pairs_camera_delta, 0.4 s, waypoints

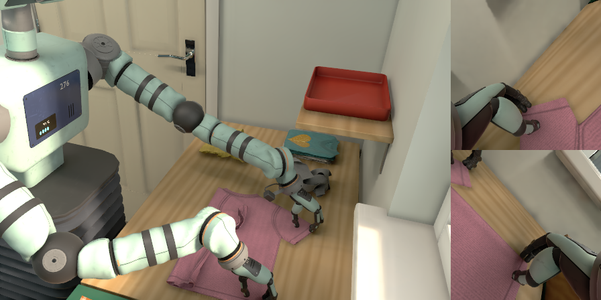R 67 320 830, -3 85 52, 95 18 -25, 26, tips 12 20 105, 18 59 106, 4 59 105. L 215 206 1026, -3 85 52, -95 -18 24, 26, tips 13 -20 105, 18 -59 105, 4 -59 106. Base. Camera 723, 2 -85 -52

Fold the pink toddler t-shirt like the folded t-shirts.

R: position x=+0 y=+8 z=+5 rotation rx=-0.1 ry=+0.1 rz=+0.0 grip=-1 thumb thumb_x=+0 thumb_y=+0 thumb_z=+0 index index_x=+0 index_y=+0 index_z=+0 middle middle_x=+0 middle_y=-1 middle_z=+0 | L: position x=+0 y=+7 z=+4 rotation rx=+0.2 ry=+0.0 rz=+0.0 grip=-1 thumb thumb_x=+0 thumb_y=+0 thumb_z=+0 index index_x=+0 index_y=+0 index_z=+0 middle middle_x=+0 middle_y=-1 middle_z=+0 | base forward=+0 left=+0 turn_left=+0.0
